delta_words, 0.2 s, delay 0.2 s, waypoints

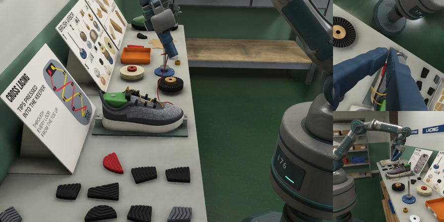R 29 442 1048, 42 89 -16, 20 -26 -94, 3. Base. Camera 1502, 1 54 84, 100 -2 0

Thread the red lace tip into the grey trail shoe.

R right 10 down 80 near 110 tipnear 4 cw 5 tipleft 1 open 1 B500500500
